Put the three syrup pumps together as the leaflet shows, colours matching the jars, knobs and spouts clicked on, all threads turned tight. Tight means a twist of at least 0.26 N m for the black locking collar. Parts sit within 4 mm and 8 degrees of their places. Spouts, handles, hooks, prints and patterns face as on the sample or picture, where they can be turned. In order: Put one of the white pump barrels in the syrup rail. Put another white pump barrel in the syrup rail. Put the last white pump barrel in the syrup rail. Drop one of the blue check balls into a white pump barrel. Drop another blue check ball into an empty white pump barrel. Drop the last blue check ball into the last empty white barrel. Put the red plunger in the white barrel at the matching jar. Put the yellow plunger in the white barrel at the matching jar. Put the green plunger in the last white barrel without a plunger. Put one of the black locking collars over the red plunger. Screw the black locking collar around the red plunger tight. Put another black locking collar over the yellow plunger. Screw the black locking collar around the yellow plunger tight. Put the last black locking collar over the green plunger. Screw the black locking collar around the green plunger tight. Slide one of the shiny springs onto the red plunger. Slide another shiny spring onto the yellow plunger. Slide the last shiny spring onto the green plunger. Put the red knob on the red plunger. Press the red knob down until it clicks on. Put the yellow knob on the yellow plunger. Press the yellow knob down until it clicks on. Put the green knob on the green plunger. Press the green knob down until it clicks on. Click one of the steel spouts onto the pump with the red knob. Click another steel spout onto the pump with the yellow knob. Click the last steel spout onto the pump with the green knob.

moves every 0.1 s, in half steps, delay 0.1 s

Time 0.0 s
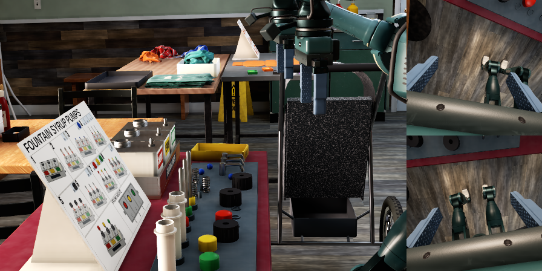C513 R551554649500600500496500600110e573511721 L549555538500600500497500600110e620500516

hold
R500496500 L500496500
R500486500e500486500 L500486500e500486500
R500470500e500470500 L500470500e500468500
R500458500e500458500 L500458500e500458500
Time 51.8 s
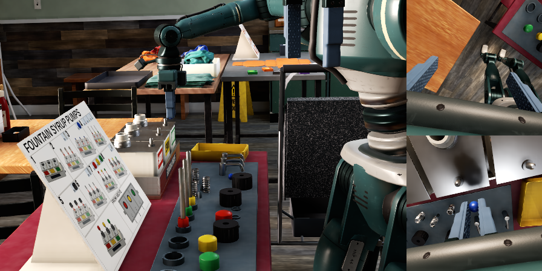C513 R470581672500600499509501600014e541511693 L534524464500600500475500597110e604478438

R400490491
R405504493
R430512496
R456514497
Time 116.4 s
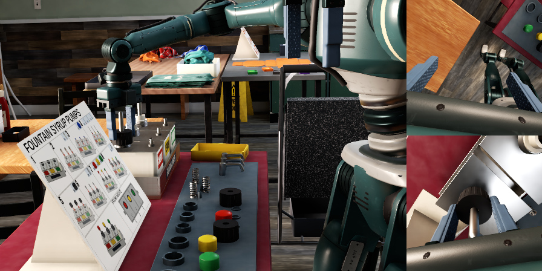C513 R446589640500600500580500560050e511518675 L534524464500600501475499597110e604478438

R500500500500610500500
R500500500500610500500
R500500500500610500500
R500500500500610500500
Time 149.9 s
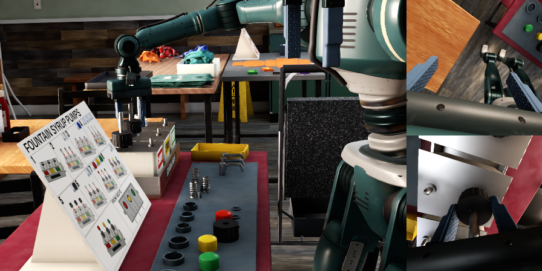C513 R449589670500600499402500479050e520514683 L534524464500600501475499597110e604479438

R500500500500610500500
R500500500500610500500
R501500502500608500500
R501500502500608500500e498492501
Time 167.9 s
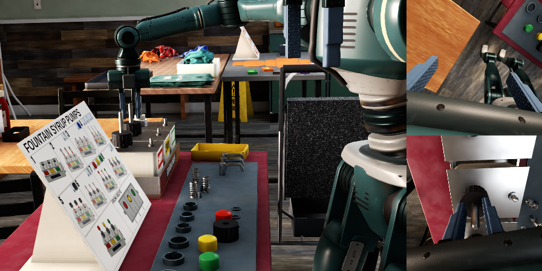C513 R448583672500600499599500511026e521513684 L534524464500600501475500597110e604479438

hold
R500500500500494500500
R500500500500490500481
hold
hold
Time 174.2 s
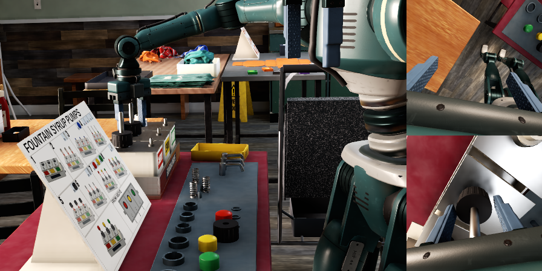C513 R449589670500600500574500567060e520514683 L534524464500600501475499597110e604479438

R500484500
R500462500
R500432500
R503410497500498500500
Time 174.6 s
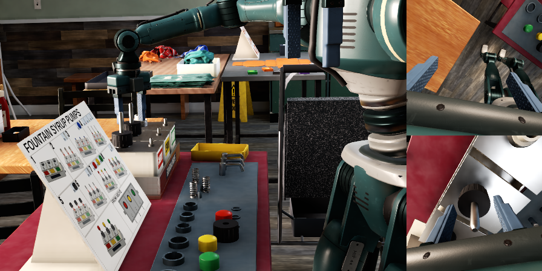C513 R449581670500600500574500567060e522513684 L534524464500600501475499597110e604479438

R512414476500488500500
R524434450499476498500
R534466425499468498500
R542494412500464500500
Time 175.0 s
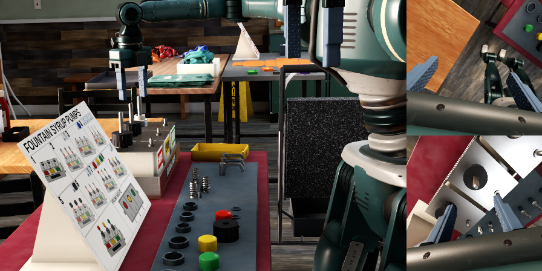C513 R454566660500600500563500578060e525510686 L534524464500600501475499597110e604479438

R546512408500464500500e505498502
R546518406500464500504e497498497
R544524407499462498500e489500493
R544530407499462498500e482504487
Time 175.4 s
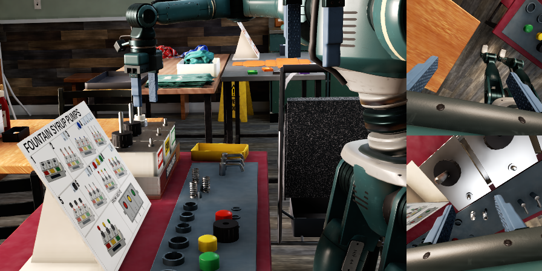C513 R464570640500600501538500592064e524510686 L534524464500600500475500597110e604478438

R543532409497464499500e476504488
R543532411497464499500e468504482
R543534411500464500500e463506475
R543536411500464500500e456506469
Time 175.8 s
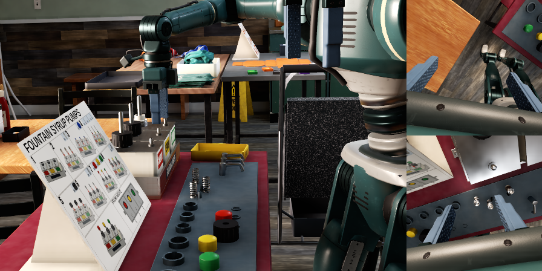C513 R474577620500600500511500599064e517511681 L534524464500600500475500597110e604478438

R543538411500464500500
R542538412500464500500
R542540412497464499500
R542540414497464499500
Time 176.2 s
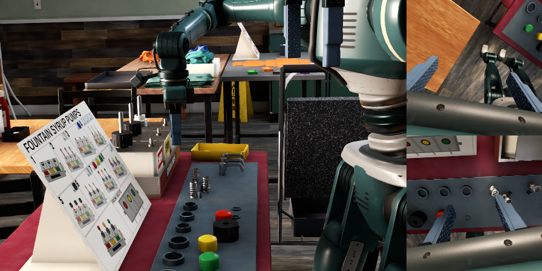C513 R484586601500600500483500599064e506514671 L534524464500600500475500597110e604478438

R542540414500464500500e445516433
R542540414500464500500
R542540412498464501500
R542542414498464501500
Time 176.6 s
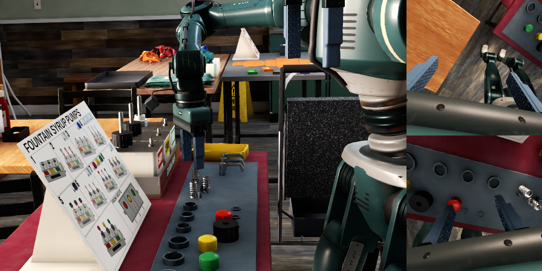C513 R494595582500600500457500590064e495519654 L534524464500600501475500597110e604479438

R540542414500464500500
R540540414500464500500
R543540415500464500500e479528403
R540538419498466501500e486526407
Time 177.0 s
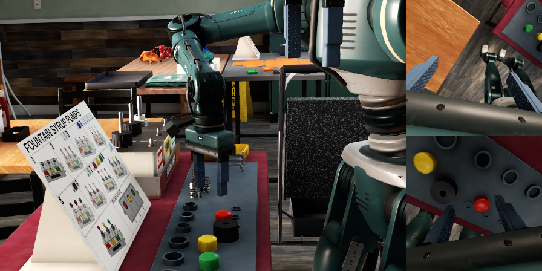C513 R504604563500600501433499575064e489527633 L534524464500600500475500597110e604478438

R530530437498474501500
R520522463500482500500
R508510482
hold
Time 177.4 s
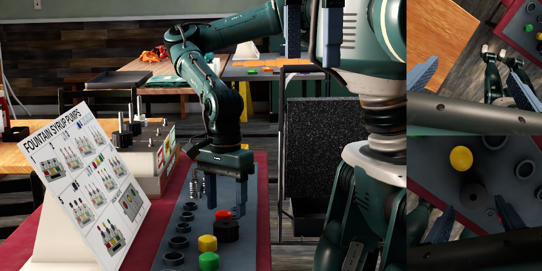C513 R508609553500600501423499564064e488531622 L534524464500600501475500597110e604479438

hold
hold
R498510501
R498522501
R497532499499498498500
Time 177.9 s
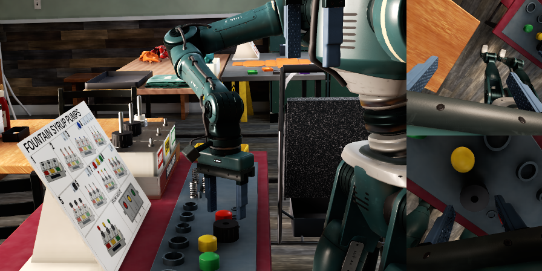C513 R508611554500600500424500565064e488532622 L534524464500600501475500597110e604479438

R497536499
R498534501
R500526500498500501460
R500514500498500501460
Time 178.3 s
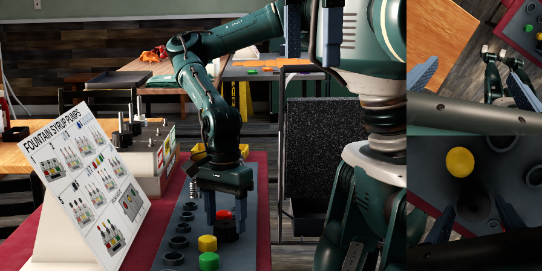C513 R508618553500600499423501564063e490536622 L534524464500600501475499597110e604479438

R500504500500502500460
R500498500500502500460
R500498500500500500490
R500500500500500500490
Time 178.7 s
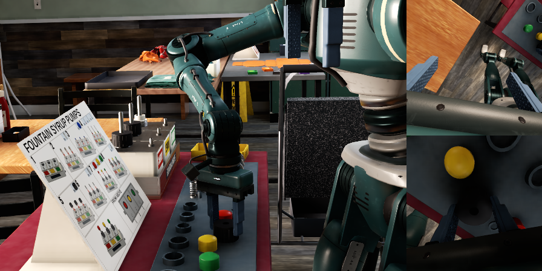C513 R508619553500600499423501564050e490536622 L534524464500600501475499597110e604479438

R499500498500500500490
hold
hold
hold
R498482505500496500500
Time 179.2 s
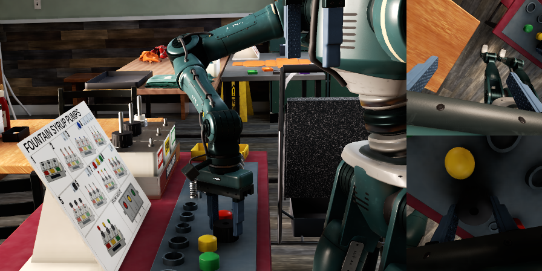C513 R508619553500600499423501564050e490537621 L534524464500600501475499597110e604479438

R495464515500492500500
R486450537500484500500e491454540
R478442562500474500500
R472442579500470500500
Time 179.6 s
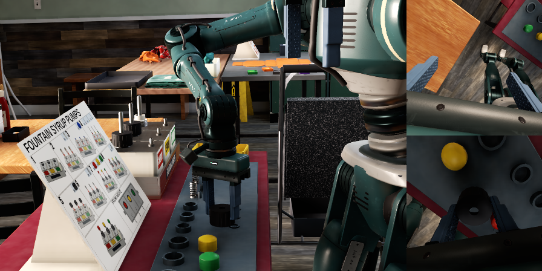C513 R505609561500600499416501554050e488528630 L534524464500600501475499597110e604478438

R470446586502470499500
R468450587502470499500
R467454589500470500500
R468458591500470500500e543458591
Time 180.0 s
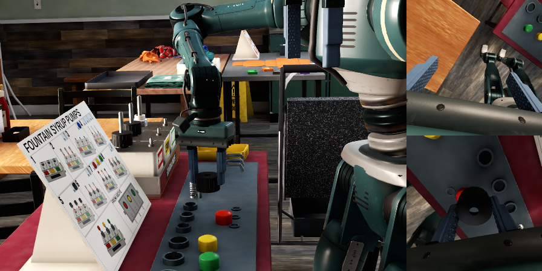C513 R497597580501600499406501533050e493517652 L534524464500600501475499597110e604478438

R468458591501468502500e549460584
R467460589503468501500e554468582
R468462591502470499500e563478577 Le501500502
R466462592500470500500e567480569
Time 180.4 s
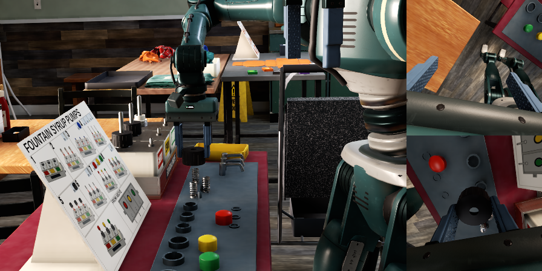C513 R490588600500600499401500510050e506510671 L534524464500600501475499597110e604478438

R465464594500468500500e571490565
R465466594502468499500e567496554
R467468594503470501500e564502544
R465468594501470502500e561502537
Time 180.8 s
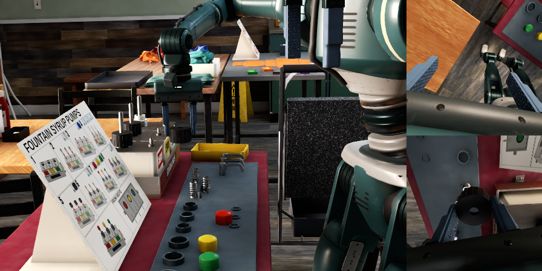C513 R482581621501600499401500487050e521509683 L534524464500600501475499597110e604478438

R465468594500468500500
R465470594500468500500
R465472594503468501500
R466476596503468501500
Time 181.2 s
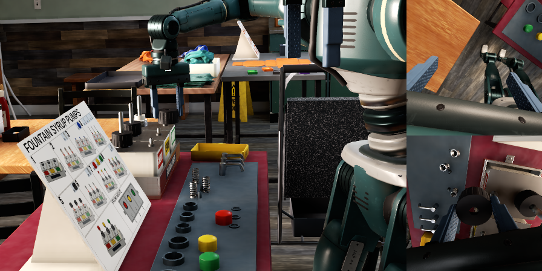C513 R474574642501600499407500464050e532510689 L534524464500600501475499597110e604478438

R464476597500470500500
R464478597500470500500
R466480596501468502500
R466482596503468501500
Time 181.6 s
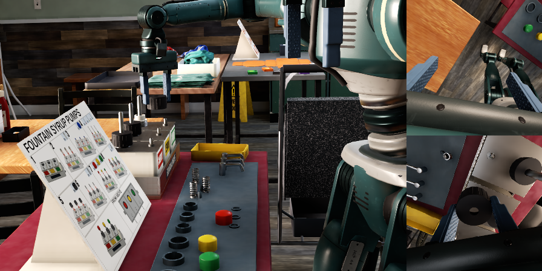C513 R466569663501600499418500443050e536510691 L534524464500600501475499597110e604478438

R464484597502468499500
R464486597500468500500
R464490597501470502500
R464494597503470501500
